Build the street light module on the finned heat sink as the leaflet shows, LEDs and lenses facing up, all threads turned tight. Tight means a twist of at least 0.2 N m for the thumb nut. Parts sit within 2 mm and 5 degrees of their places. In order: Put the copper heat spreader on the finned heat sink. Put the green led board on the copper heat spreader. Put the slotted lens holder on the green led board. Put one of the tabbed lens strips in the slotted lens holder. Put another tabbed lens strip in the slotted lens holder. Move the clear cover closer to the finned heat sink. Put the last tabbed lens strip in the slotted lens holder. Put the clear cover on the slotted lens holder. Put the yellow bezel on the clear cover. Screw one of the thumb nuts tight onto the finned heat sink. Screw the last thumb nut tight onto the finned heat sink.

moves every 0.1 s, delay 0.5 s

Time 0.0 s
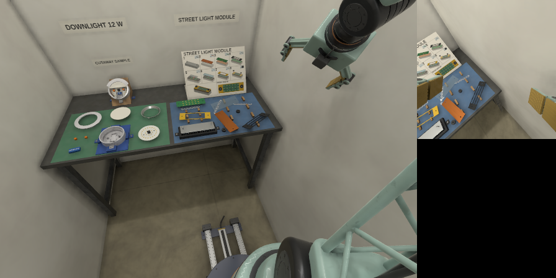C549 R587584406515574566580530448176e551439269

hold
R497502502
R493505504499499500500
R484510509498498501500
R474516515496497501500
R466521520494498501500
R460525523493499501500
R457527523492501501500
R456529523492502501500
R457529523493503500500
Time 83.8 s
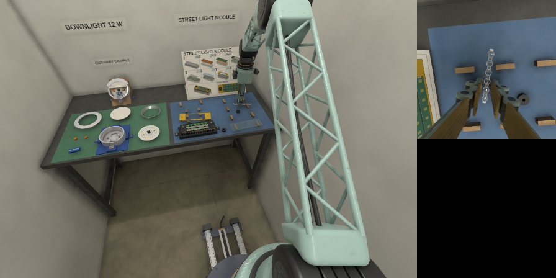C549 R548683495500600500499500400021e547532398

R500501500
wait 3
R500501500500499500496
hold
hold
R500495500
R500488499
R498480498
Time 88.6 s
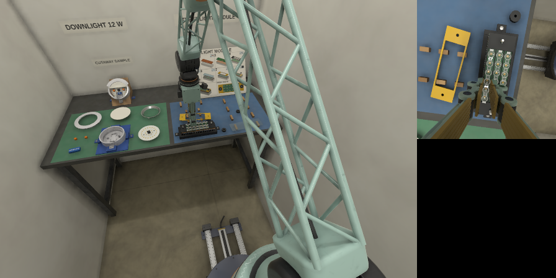C549 R475672435500600500522500402014e501495366

hold
hold
hold
R500500500500500500510
R500500500500501500506
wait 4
R500495500
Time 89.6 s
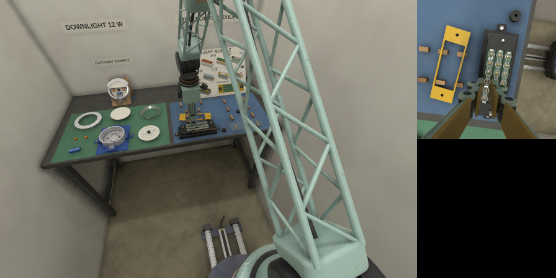C549 R475672435500600500521500402014e501495366

R501489500500500499540
R509485500501499495540
R519486501502499489540
R533490501503499483540
R545493502505499479540
R553496503505498477531
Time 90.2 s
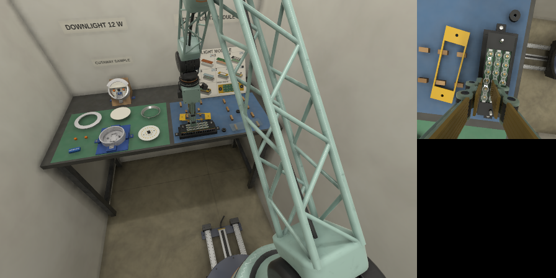C549 R475671435500600500521500402021e501494365

R556497504506498476500
R556500504506498476500
R556500504506499476500
R556501504506499476500
R555504504506498476500
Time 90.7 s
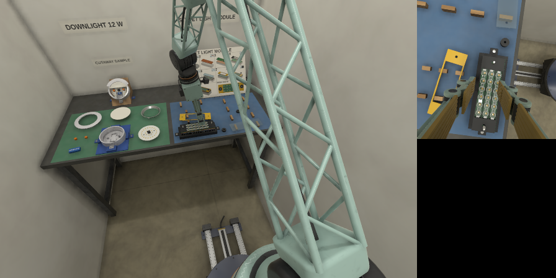C549 R491665435524597506523500403067e499492362

R551506504506498477500
R545506504506499479500
R536507503505499483500
R527508503504499486500
R518508502503499491500
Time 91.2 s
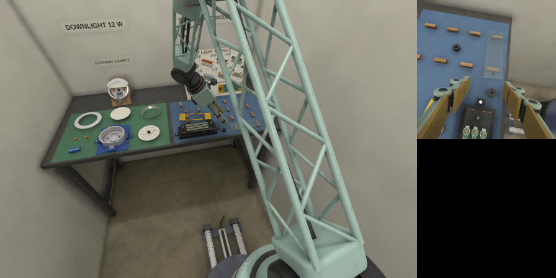C549 R520665437558580515525500403076e496499368

R510508502
R505504500
hold
hold
hold
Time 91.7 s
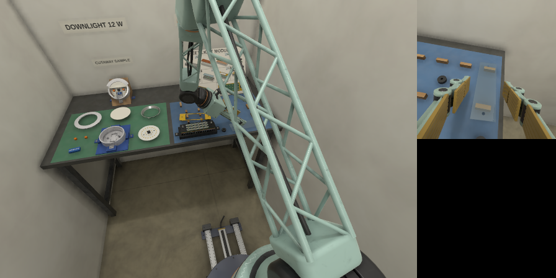C549 R540669439577560522527500404076e494511376

hold
R504504501
R507509502
R512513504
R513514504
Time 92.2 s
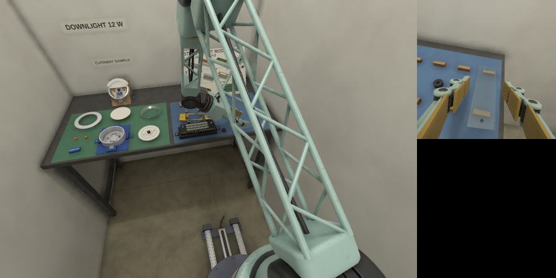C549 R542671439578558523528500404076e493513377

R512514503
R508513502
R504508501
R502505501
hold
hold
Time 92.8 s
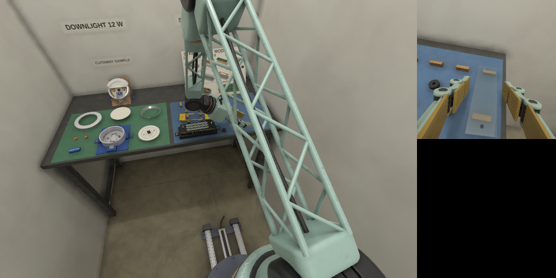C549 R547676441578558522527500404076e496518382

R500500499500500500474
hold
hold
hold
hold
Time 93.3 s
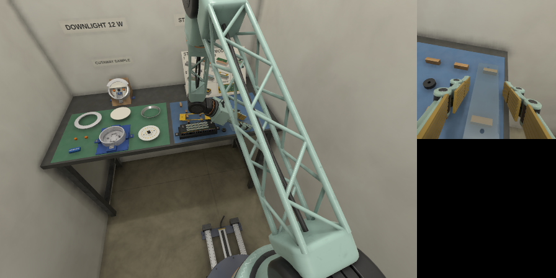C549 R549680441578558523528500404076e497520383

hold
hold
hold
R500494500
R500488500
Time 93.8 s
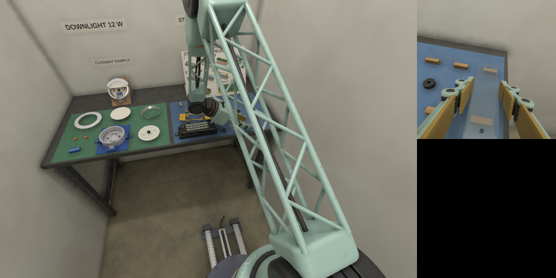C549 R549680441578558523528500404058e497520383

R498481500
R493478499
R479479497500501500500
R465482496500502499500
R454485494
R450489493499502499500
R447490492500502500500
R447492492500502500500
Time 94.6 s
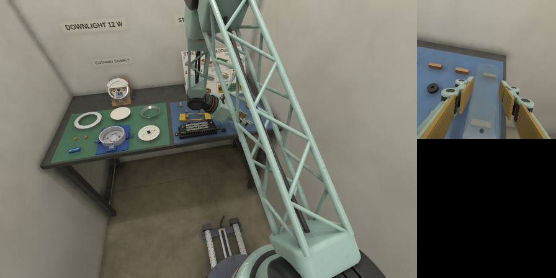C549 R546672441578559523528500404058e496512378

R447494492
R446495493500501500500
R446496493500502500500
R447498493
R450501493499502500500
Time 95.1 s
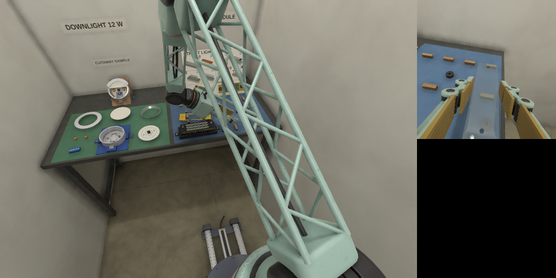C549 R521664437579558520525501403058e479512370

R454502493
R464507495
R474510497
R487512499501500501500
R496511500
